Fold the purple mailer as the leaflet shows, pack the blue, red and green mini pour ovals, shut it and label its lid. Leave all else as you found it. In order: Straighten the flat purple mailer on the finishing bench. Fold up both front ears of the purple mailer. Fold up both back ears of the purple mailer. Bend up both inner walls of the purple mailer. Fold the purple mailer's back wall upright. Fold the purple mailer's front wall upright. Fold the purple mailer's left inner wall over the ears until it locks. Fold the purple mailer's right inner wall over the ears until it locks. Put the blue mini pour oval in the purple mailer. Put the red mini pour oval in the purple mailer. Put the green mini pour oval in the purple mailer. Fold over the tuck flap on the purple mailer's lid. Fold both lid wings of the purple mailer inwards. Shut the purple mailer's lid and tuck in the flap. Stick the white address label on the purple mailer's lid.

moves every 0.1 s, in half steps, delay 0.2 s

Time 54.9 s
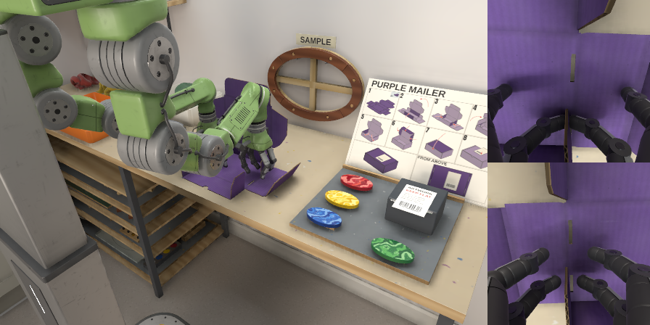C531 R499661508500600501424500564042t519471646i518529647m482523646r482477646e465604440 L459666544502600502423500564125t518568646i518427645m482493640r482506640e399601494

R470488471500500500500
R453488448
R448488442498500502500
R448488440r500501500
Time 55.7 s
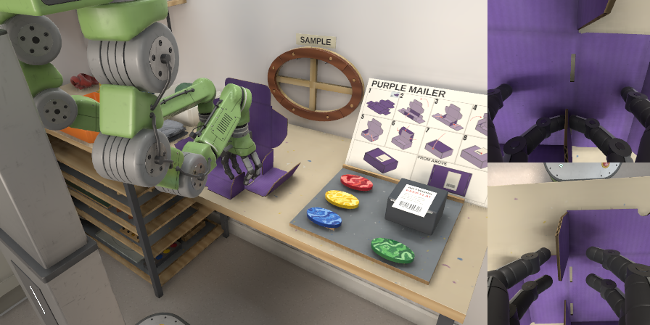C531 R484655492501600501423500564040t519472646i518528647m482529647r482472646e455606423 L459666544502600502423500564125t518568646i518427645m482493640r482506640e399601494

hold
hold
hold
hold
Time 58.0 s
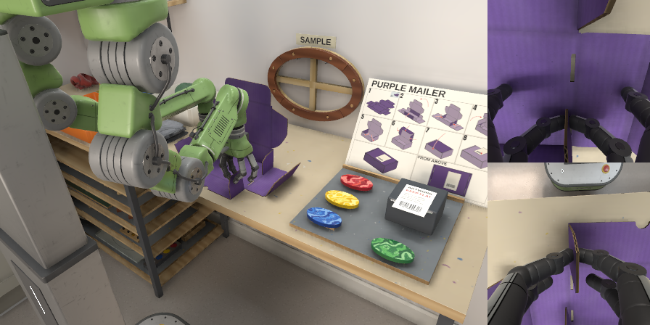C531 R483655490500600500423500564000t518501643i518514643m482529647r482472646e454607420 L459666544502600502423500564125t518568646i518427645m482493640r482506640e399601494

R504494511500502500500
R509492518
R515490522
R518488527
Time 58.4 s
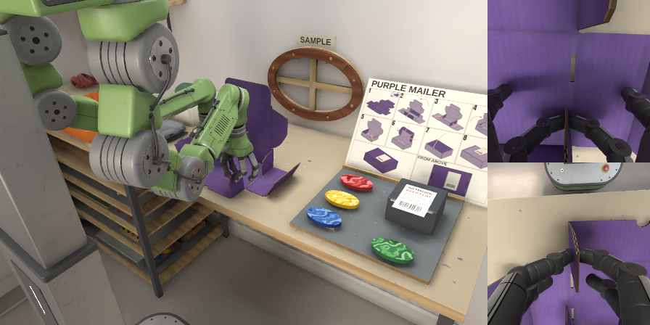C531 R484655490501600501423500564000t518501643i518514643m482529647r482472646e454606421 L459666544502600502423500564125t518568646i518427645m482493640r482506640e399601494

R522490532
R525494536
R527496538500500500500
R527500538
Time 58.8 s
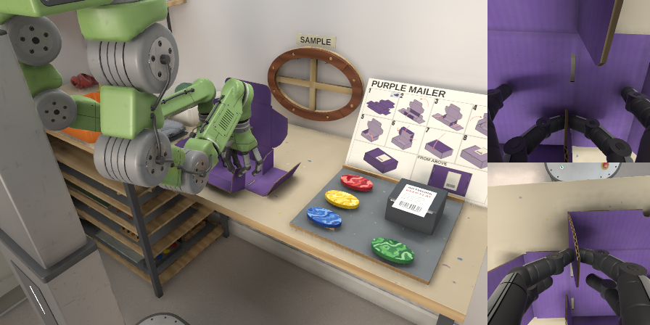C531 R487652494500600500423500564000t518501643i518514643m482529647r482472646e456605425 L459666544502600502423500563125t518568646i518427645m482493640r482506640e399601494

R527506536
R527510536
R525514536
R523518534
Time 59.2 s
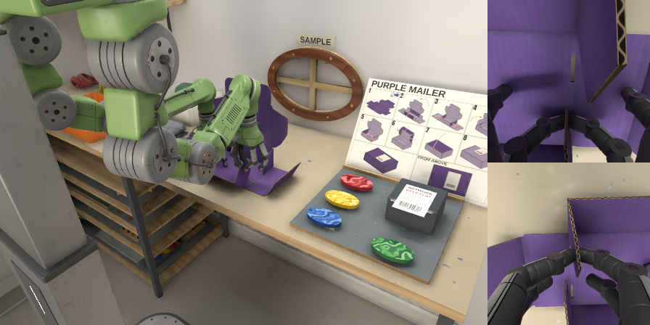C531 R492652500500600500423500564000t518502642i518515643m482529647r482472646e460604432 L459666544502600502423500563125t518568646i518427645m482493640r482506640e399601494

R522520532
R520522527
R516522525
R513520520
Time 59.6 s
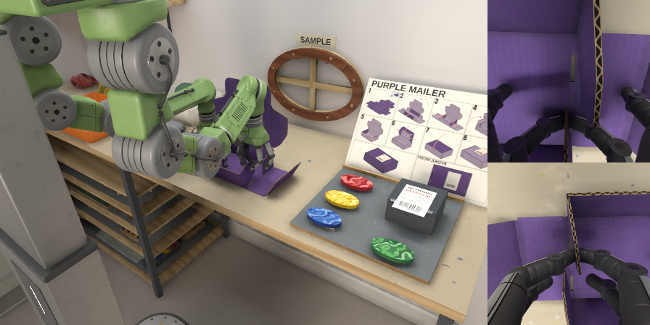C531 R497655506500600500423500564000t518502641i518515644m482529647r482472646e463603437 L459666544502600502423500563125t518568646i518427645m482493640r482506640e399601494

R510516516
R504510513
hold
R501504508
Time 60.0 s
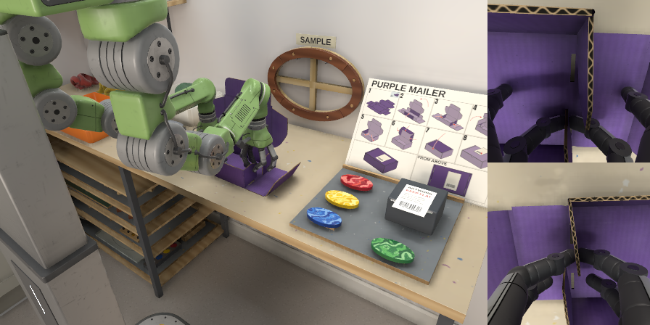C531 R499659508500600500423500564000t518502641i518515644m482529647r482472646e465603440 L459666544502600502423500563125t518568646i518427645m482493640r482506640e399601494

hold
Rt500498500m500491499r500509500
Rt501496501m500486497r500513498
Rt501495502m500484495r500516495
Rt501500501m500484494r500516494
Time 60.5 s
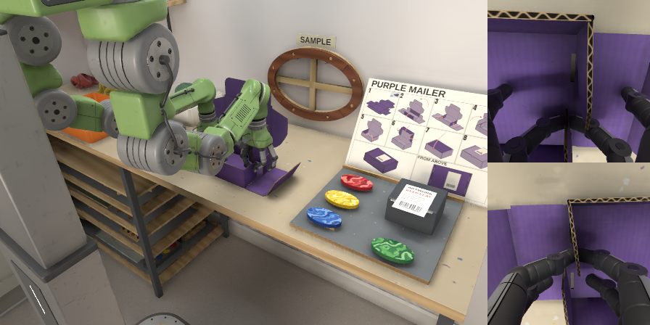C531 R499659508500600500423500564000t518499643i518513643m482524647r482476646e465603440 L459666544502600502423500563125t518568646i518427645m482493640r482506640e399601494

Rt500506499m500485493r500515493
Rt500508498i500490494m500485492r500514492
Ri500490495m500486492r500514492
Rm500486492r500514492
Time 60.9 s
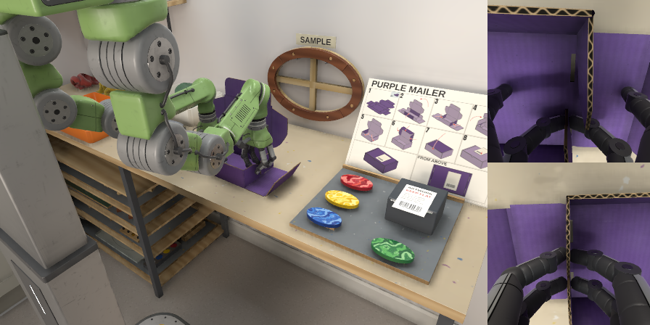C531 R499659508500600500423500564000t519493646i518507641m482508641r482492641e465604440 L459666544502600502423500563125t518568646i518427645m482493640r482506640e399601494

Ri500489494r500514492
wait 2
R501504506 L490532499496502497500t500483501i500510502m500487507r500512507
R501508506 L492522499498500498500t500477501i500516502
R499510504 L496510497t500476501i500517502
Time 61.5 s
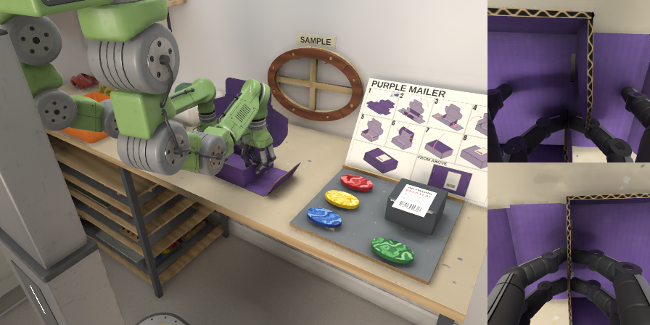C531 R499659508500600500423500564000t519494646i518508641m482507640r482493640e465603440 L459666544502600502423500563125t518568646i518427645m482493640r482506640e399601494

R500512502 L501500496500500498500t500478501i500518503
R500512500 L501496496t500482501i500517502
R500514498 L498488498t500487500i500515501
L496452499t500488499i500513500
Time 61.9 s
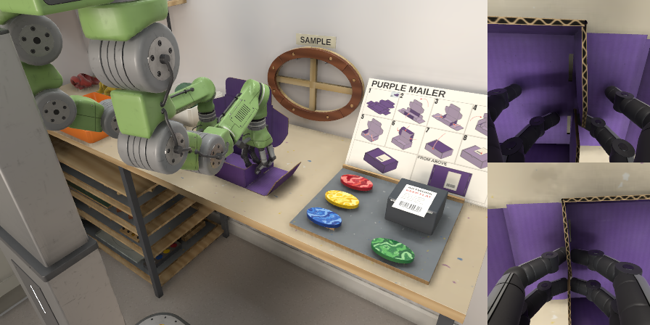C531 R499659509501600501423500564000t519494646i518508641m482507639r482493639e465604440 L458665544502600503423500563090t518546647i518439646m482481646r482517646e399601493

L491412503498500498500t500488499i500512500r500501500
L476398513491500491500t500488500i500512500
L460406526482502483500t500496500i500512500e477472521
L438434547479502479500t500496500i500512500e471480532
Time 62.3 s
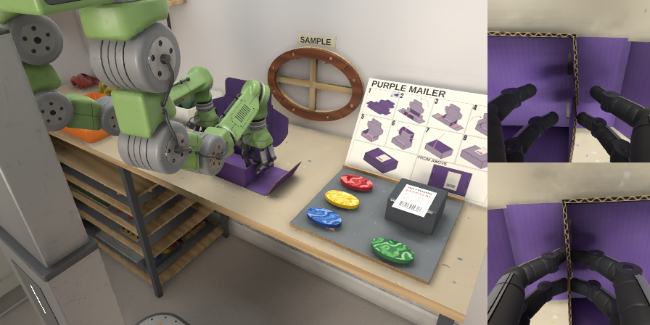C531 R499659509501600501423500564000t519494646i518508641m482507639r482493639e465604440 L457653544504600502423502563057t518530646i518457646m482480646r482518646e398599493

L421460565477502478500t500497500i500512500e468484540
L412486572477500478500i500511500
L415504570477500478500t500491498i500513497m500511496r500490496
L433534555477500476500t500500501i500504500m500497500r500504500
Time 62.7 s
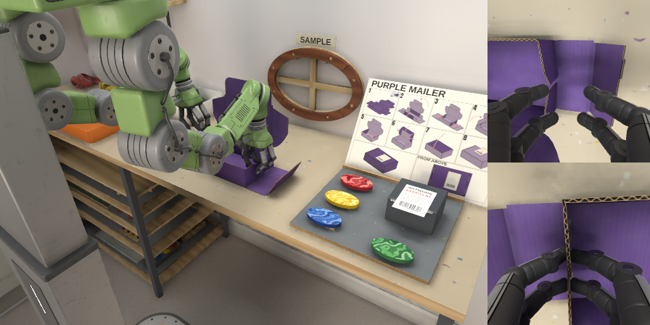C531 R499659509501600501423500564000t519494646i518508641m482507639r482493639e465603440 L444641554519597487425523562037t518524646i518471647m482480646r482519646e392594498

L458558534481502479500t500502501
L491566507
L516558486502500502500
L528554474507500507500
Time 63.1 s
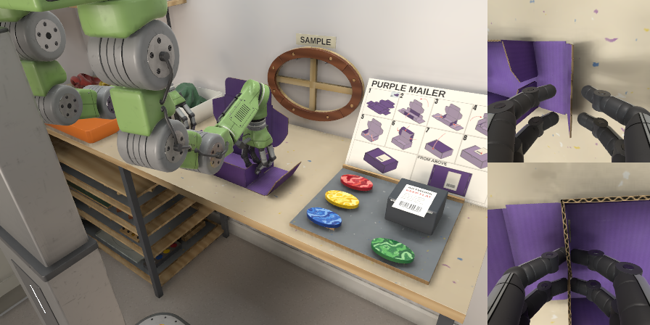C531 R499660510501600501423500564000t519494646i518508641m482507639r482493639e465603440 L433650564533590472431544558030t518523647i518477646m482478646r482521646e386595509

L530550474509500507500
L519532483
L507512493502498502500
hold
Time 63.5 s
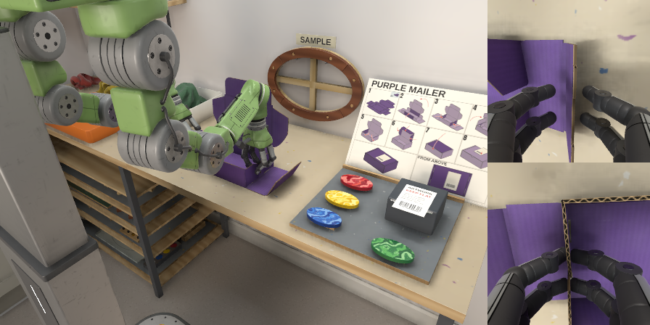C531 R499659509501600501423500564000t519494646i518508641m482507639r482493639e465603440 L438660560529592476429538559030t518523647i518477646m482477646r482522646e387599505

hold
hold
hold
L502498498
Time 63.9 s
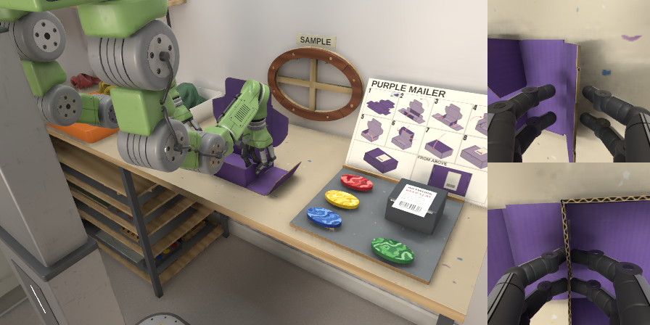C531 R499660510501600501423500564000t519494646i518508641m482507639r482493639e465603440 L438660559529593476429538559030t518523647i518477646m482477646r482522646e388600505

L504498499
hold
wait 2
L503498496507500507500t500495500i500505500m500504500r500495500
L507498495512500514500
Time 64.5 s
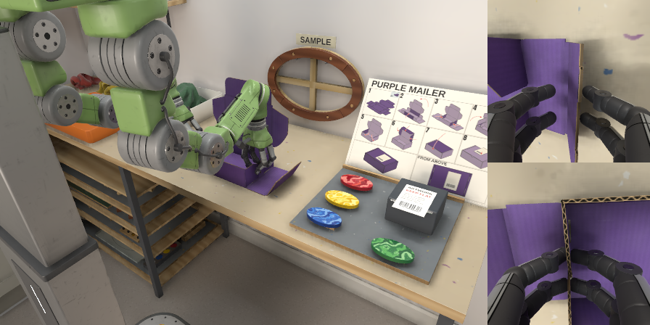C531 R499660510501600501423500564000t519494646i518508641m482507639r482493639e465603440 L438660559529593476429538559030t518523647i518477646m482477646r482522646e388599505

L509498493514500516500t500494500i500505500m500504500
L509498493514500516500t500494500i500505500m500504500r500495500
L507498493514500516500t500495500i500505500m500504500r500495500
L507500493513500518500t500500499i500505500m500504500
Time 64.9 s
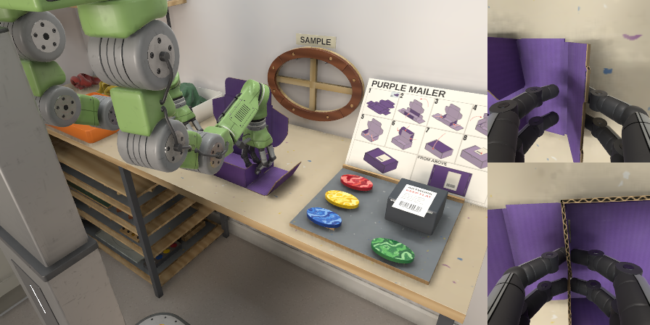C531 R499660510501600501423500564000t519494646i518508641m482507639r482493639e465603440 L439660559522596482426529561021t518518647i518481646m482481646r482518646e389600502

L507500493513498518500i500505500m500504500r500495500
L509498491514498516500t500501500i500505500m500504500r500499500
L509498491514500516500t500501500i500505500m500504500
L509498493512500516500i500505500m500504500r500501499
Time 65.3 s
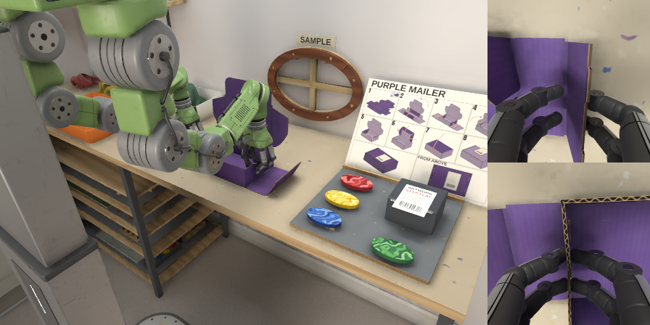C531 R499660510501600501423500564000t519494646i518508641m482507639r482493639e465603440 L440660558509599493423511563012t518516646i518488647m482486646r482514647e392600498

L505500495509500509500t500501500i500505500m500504500
Li500505500m500504500r500499500
Lm500504500r500499500
Lm500504500r500499500
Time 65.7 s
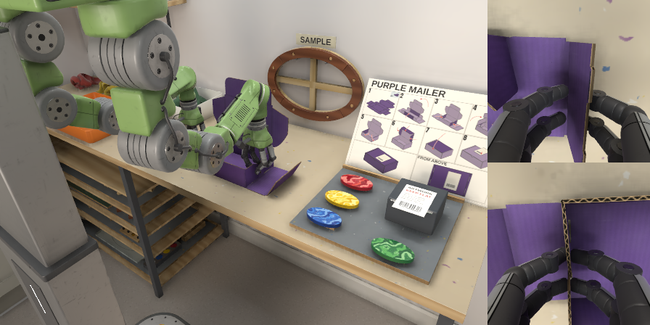C531 R499660510501600501423500564000t519494646i518508641m482507639r482493639e465603440 L441660557501600500422500563008t518517646i518493647m482490646r482516647e393601497

L502498498500500502500t500495498i500507496m500506497r500492497
L507490495503500507500t500487495i500518490m500517491r500480491
L514480490508500511500t500480490i500527482m500525483r500470484
L518472487512500514500t500481491i500528481m500523485r500471484
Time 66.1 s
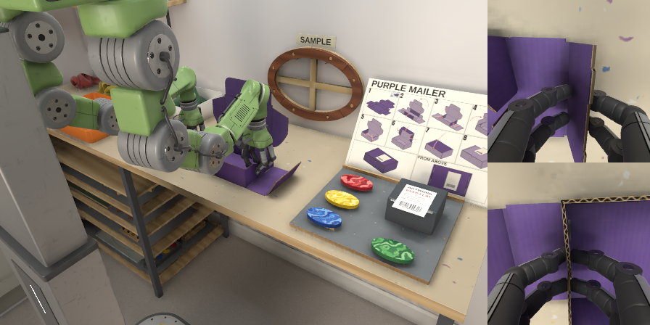C531 R499660510501600501423500564000t519494646i518508641m482507639r482493639e465603440 L441660557500600500422500563002t518516646i518497646m482495646r482515647e393601497

L521468483512500516500
L523464479510500512500
L526462478509500509500
L530464474505502507500
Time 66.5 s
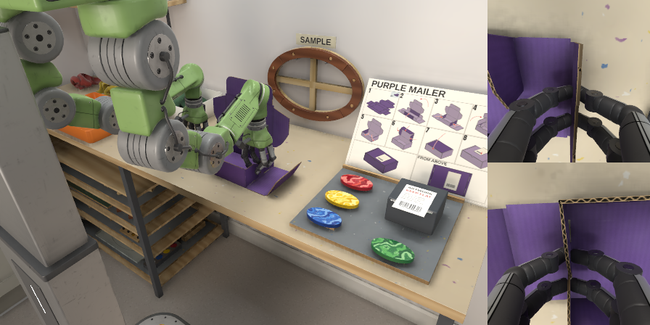C531 R499660510501600501423500564000t519494646i518508641m482507639r482493639e465603440 L444655555491599508423488562000t518512645i518499645m482499643r482512645e396599495

L537464471505502507500
L542468466
L544472462
L544480464
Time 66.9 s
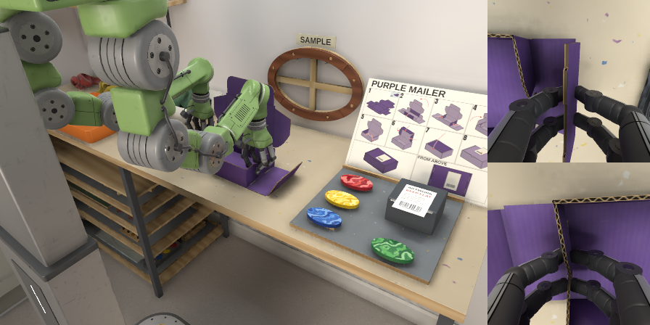C531 R499660510501600501423500564000t519494646i518508640m482507639r482493639e465603440 L449647551485598513424480562000t518511644i518499645m482498644r482511645e400595494

L541486468t500484492i500528480m500524484
L534494473
L526500478
L516502486
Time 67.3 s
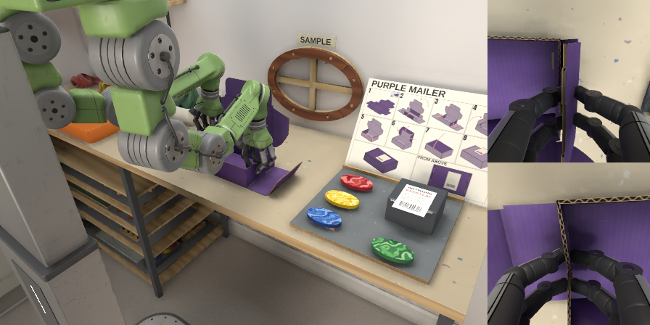C531 R499660510501600501423500564000t519494646i518508640m482507639r482493639e465603440 L457643544484598514424479562000t518511644i518499645m482498644r482511645e405592493

hold
hold
L500502498
Lt500488495i500523486m500519489r500479491
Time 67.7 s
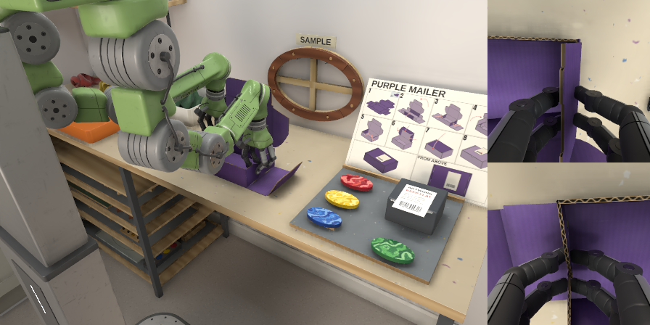C531 R499660510501600501423500564000t519494646i518508640m482507639r482493639e465603440 L461642541484598514424479562000t518511644i518498645m482498644r482511645e406591492

Lt500496499i500508496m500507497r500493498
L500500498t500501500i500499500m500499500r500501500
L500496498t500501500
L498488500498500498500t500502500i500499499m500499499r500501500
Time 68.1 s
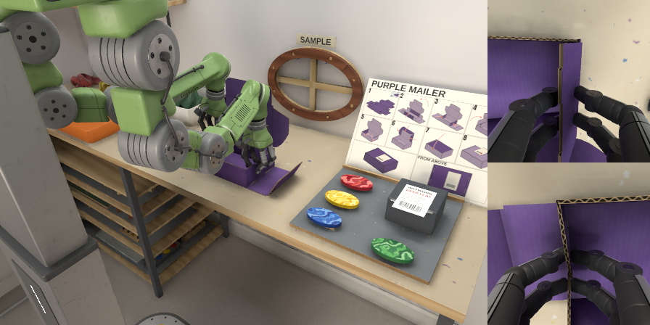C531 R499660510501600501423500564000t519494646i518508640m482507639r482493639e465603440 L461642541484598514424479562000t518512645i518497646m482496645r482512645e406591492

L491466505490500488500t500502500i500499499m500499499r500502500
L484446512479500477500t500506500i500494499m500493499r500506500
L475436520474500470500t500515501i500479500m500479501r500514501
L468444525475500468500t500518502i500475501m500477502r500517501e464484523
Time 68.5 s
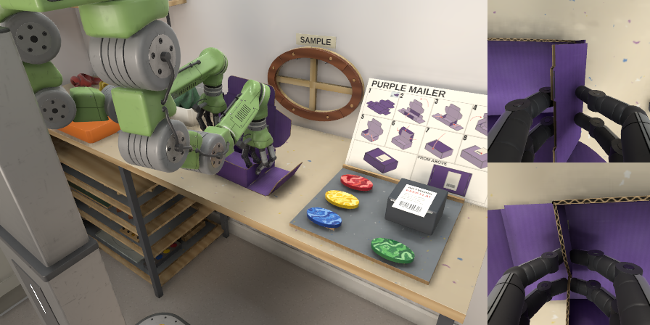C531 R499660509501600501423500564000t519494646i518508640m482507639r482493639e465603440 L460638541489599509423486563005t518515645i518495646m482494645r482515645e405590492

L459460532474500470500t500511501i500481501r500512501
L452474539474500470500t500503500r500505500
L447490543474500470500t500499500
L445502542474500470500m500498500r500499500
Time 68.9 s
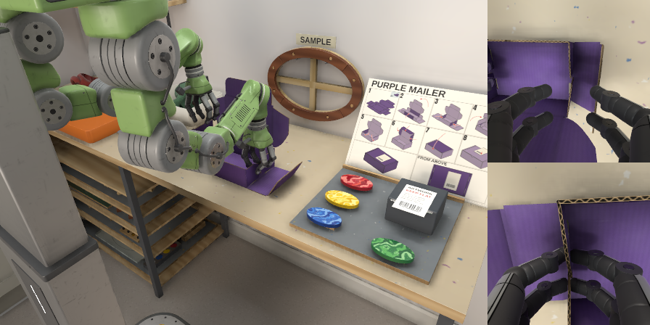C531 R499660510501600501423500564000t519494646i518508640m482507639r482493639e465603440 L454628547512599491424515563045t518532646i518471646m482472646r482531646e398586497

L447516543474500470500
L452530539476500470500
L461544532476500470500
L468556525476500470500
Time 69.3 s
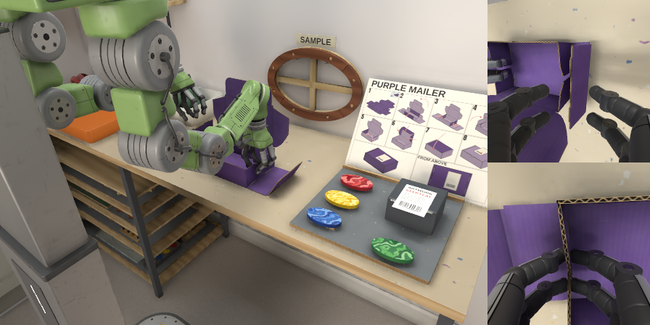C531 R499660510501600501423500564000t519494646i518508640m482507639r482493639e465603440 L444629555533590473430543557045t518531646i518470646m482470646r482530646e390585503

L475562518474500470500
L482566511476498470500
L493568503476498468500
L505568495476500470500
